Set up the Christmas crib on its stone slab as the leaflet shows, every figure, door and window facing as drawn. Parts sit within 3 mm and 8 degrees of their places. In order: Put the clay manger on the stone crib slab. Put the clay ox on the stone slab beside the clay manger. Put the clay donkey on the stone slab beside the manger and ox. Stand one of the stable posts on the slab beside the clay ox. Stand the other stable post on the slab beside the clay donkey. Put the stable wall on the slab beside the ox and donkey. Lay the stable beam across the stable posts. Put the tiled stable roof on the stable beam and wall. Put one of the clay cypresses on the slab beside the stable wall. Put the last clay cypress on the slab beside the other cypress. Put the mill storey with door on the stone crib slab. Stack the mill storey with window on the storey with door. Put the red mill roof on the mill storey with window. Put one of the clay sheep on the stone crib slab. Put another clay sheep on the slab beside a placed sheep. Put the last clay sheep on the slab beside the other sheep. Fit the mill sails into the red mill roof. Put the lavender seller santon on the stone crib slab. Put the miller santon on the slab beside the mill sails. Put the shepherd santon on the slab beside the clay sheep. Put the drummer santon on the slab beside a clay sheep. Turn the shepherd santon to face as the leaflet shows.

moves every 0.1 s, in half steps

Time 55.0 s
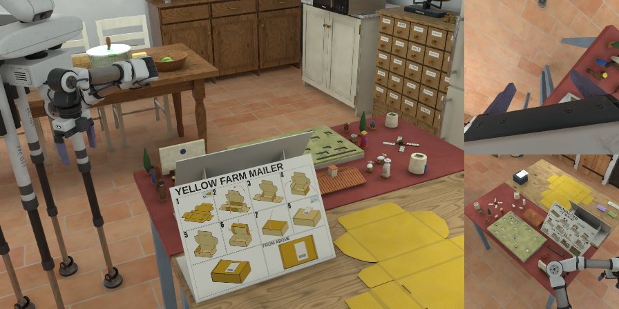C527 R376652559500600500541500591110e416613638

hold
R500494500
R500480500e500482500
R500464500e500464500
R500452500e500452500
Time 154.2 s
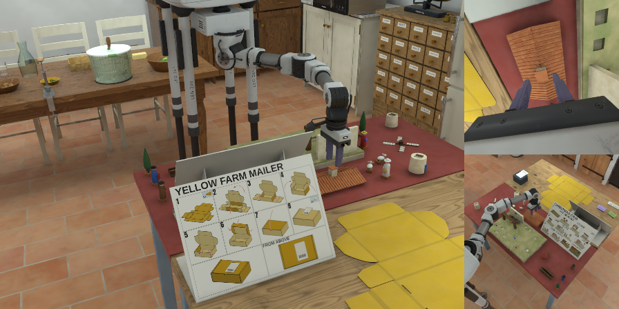C527 R575688597499600500463500593044e561630686

hold
hold
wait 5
R500518500
R501534502
R501540502
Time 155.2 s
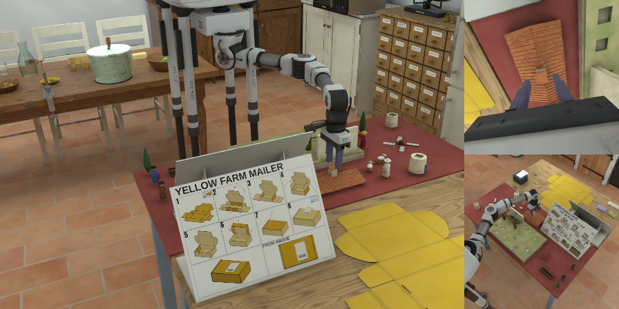C527 R575691597500600500463500593044e561632686

R500532500
R500524500
R500520500
R500514500
hold
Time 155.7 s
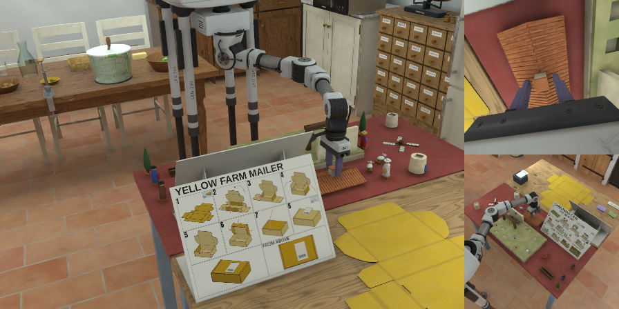C527 R575698597500600500463500593044e561635686

hold
R500498500500500500460
R500498500500500500460
R500500500500500500460
hold
hold
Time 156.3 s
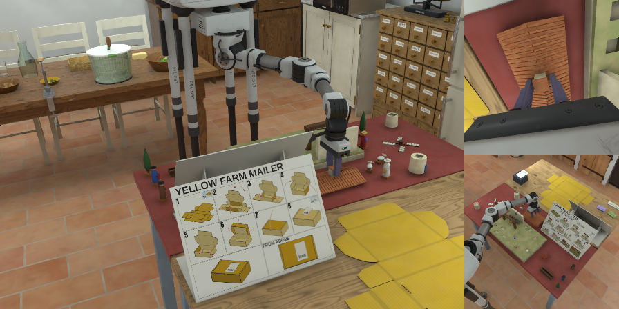C527 R575698597500600500463500593026e561635686

R500500500500500500467
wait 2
R500498500
R500492500
R500486500
R500476500
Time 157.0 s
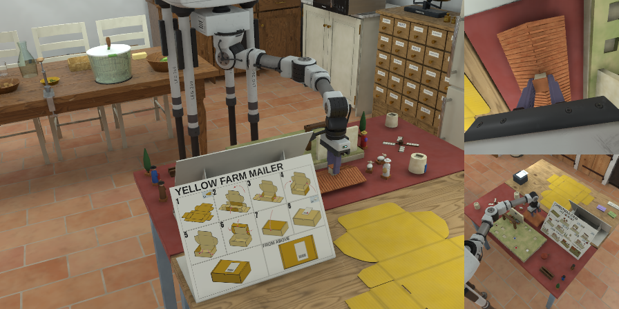C527 R575696597500600500463500593025e561634686

R500472500
R500480500
hold
R500498500
hold
R500494500
R500478500
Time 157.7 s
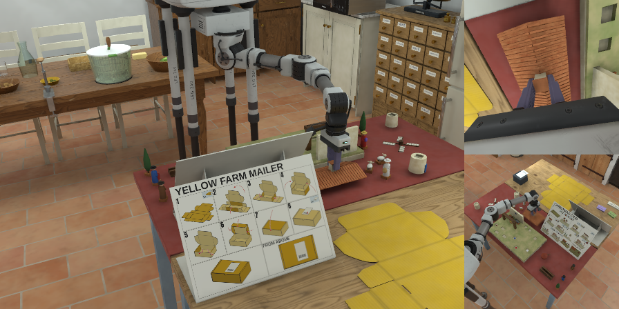C527 R575693597500600500463500593025e561632687

R500456500
R500432500
R501416502
R501402502
R502396508
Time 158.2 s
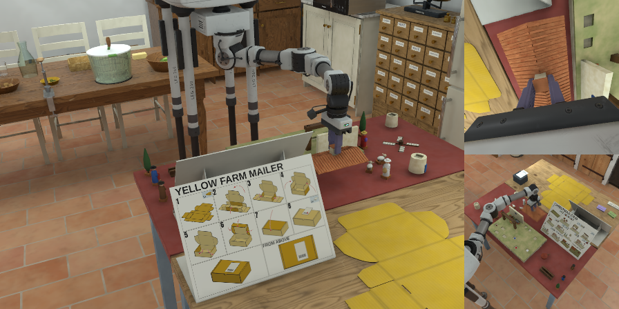C527 R575675597500600500463500593025e561623686

R504402529
R507416555
R512442582
R514468597e551492595
R517490607
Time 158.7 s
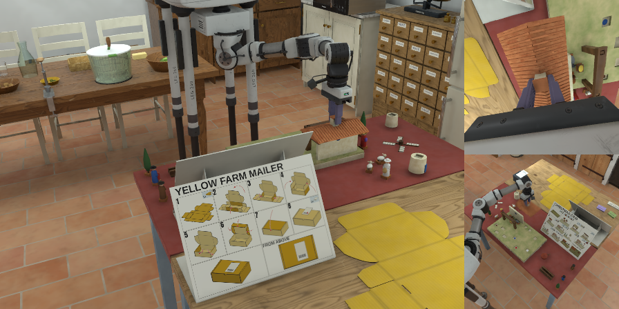C527 R577656613500600500463500593025e569614702

R515504608
R515510608
R514514602504500503500
R511520585
R509526563
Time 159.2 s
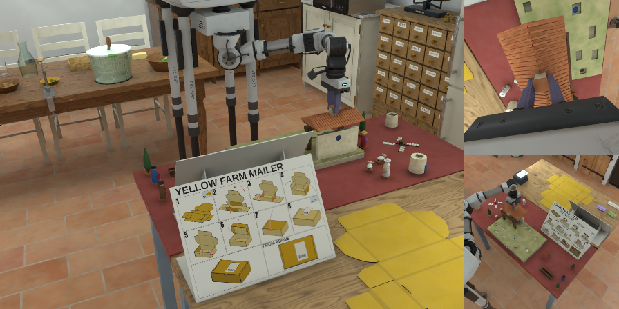C527 R581659639500600501463499593025e577617727

R506530537
R502530517
R500520504
hold
R500500500
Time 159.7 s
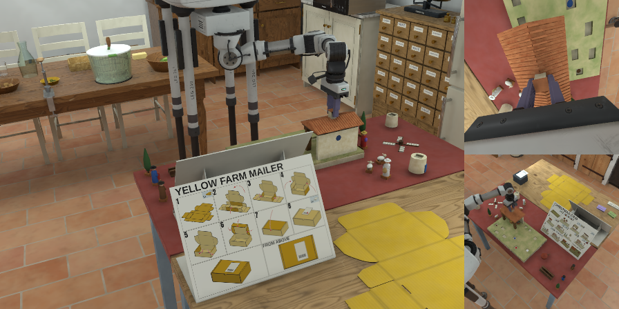C527 R582664644499600501463498593025e579620733

hold
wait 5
R501502502497500499500
R501508502
R501510502
R500508500
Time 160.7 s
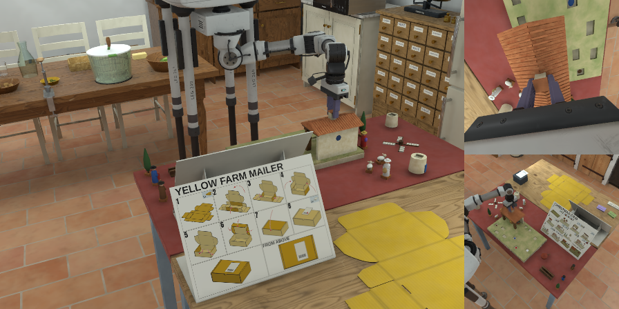C527 R582666645500600500463500593025e579620734

R499508498
R497508499
R498508501
R500506500
R500504500
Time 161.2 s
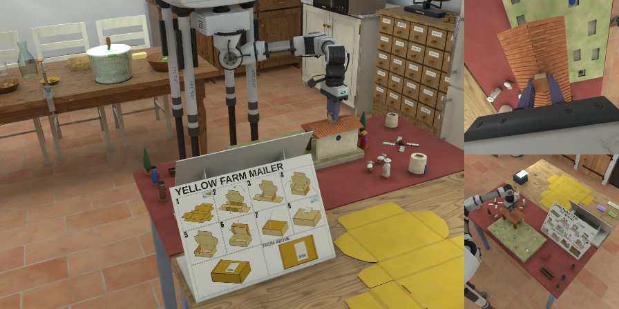C527 R582668644500600500463500593025e579621734

hold
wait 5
R500504500500500500514
hold
hold
hold
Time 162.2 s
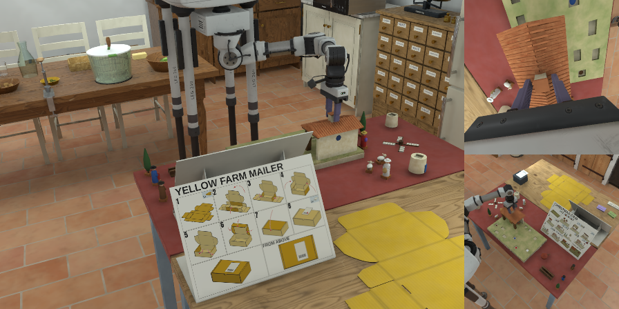C527 R582668644500600500463500593039e579622734

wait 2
R500488500
R500468500
R501444502500498500500
R504426503500494500500e492450498
R517424516500490500503e489436513
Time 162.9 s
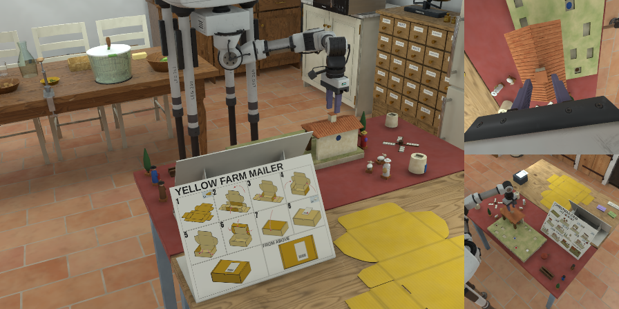C527 R582658645500600500461500592039e578615734

R537434539500486500500e490446533
R557464560500484500500
R567500570500482500500
R569528574500480500500
R567544573500478500500
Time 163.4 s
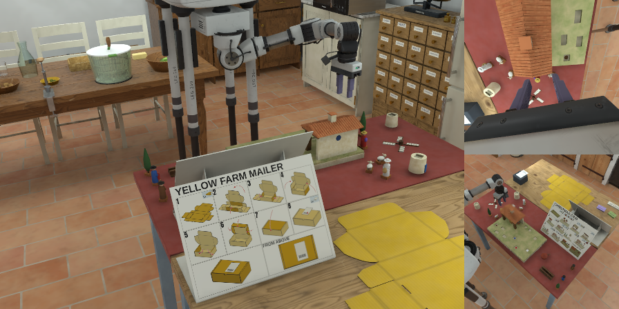C527 R596652659500600500448500585042e577610746

R565550570500480500500
R565550570500480500500
R565552570500480500500
R565552570502482499500
R560552565502484499500
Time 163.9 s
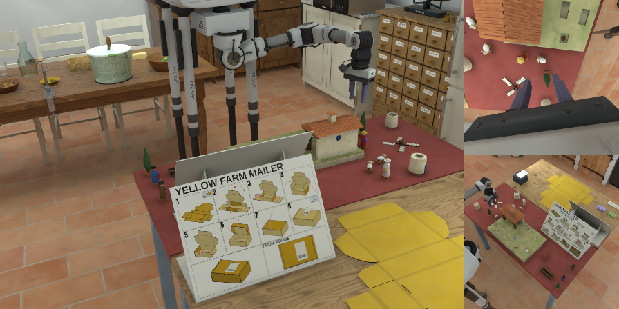C527 R614665678500600500433500574042e577617759

R553552556500488500500
R539550543500492500500
R522546524
R510534510
R504518503
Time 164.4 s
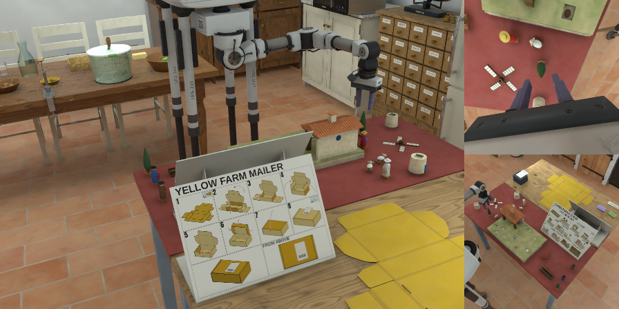C527 R622677687499600500429500570042e576623764

hold
hold
hold
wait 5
R500520500
R497542499499500498500
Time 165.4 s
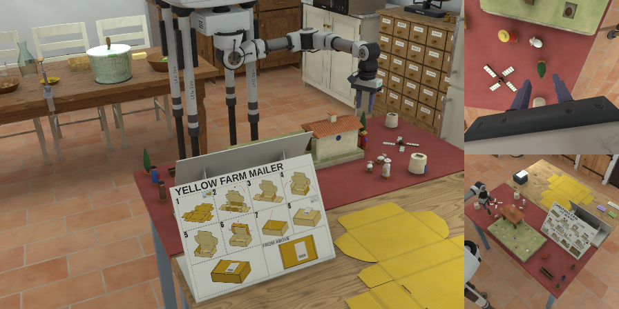C527 R623679687500600500429500570042e576624765

R497554499
R500552500
R501546502
R500538500
R500528500
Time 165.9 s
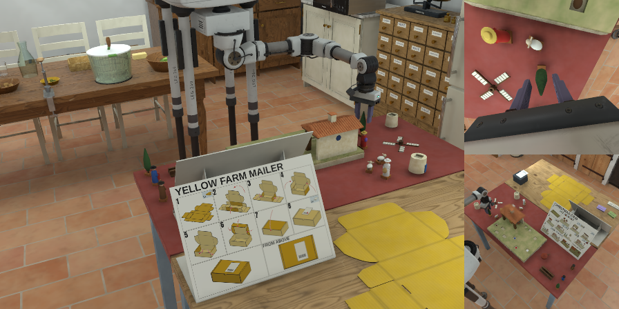C527 R622692687500600500429500570042e576630765

R500522500
hold
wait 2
R500500500500500500460
R500500500500500500460
R500500500500500500460
